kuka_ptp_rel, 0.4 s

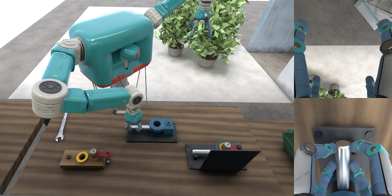R joints 84 56 -93 119 85 -70 -10, 379 -196 56, -1 -1 -100, 0 100 -1, 31, tips 0 -21 121, 22 0 123, 0 23 123, -23 0 123. L joints 143 100 -114 121 -57 98 -46, 309 372 349, 0 0 -100, 0 -100 0, 126, tips 0 73 123, 73 0 123, 0 -73 123, -73 0 123. Torso joints 462. Base. Camera 758 -487 727, -50 50 -70, 70 72 1

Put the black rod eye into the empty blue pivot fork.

R: PTP_REL {A1 4.93, A2 4.53, A3 1.35, A4 2.96, A5 5.82, A6 -1.81, A7 -1.40}
R: GRIP(74.5)
R: SET_thumb({thumb_x 0.0, thumb_y -35.4, thumb_z 9.2})
R: SET_index({index_x 47.0, index_y 0.0, index_z 14.5})
R: SET_middle({middle_x 0.0, middle_y 46.2, middle_z 14.8})
R: SET_ring({ring_x -46.6, ring_y 0.0, ring_z 15.0})
L: PTP_REL {A1 -0.06, A2 -0.11, A3 -0.02, A4 0.01, A5 0.00, A6 -0.11, A7 0.05}
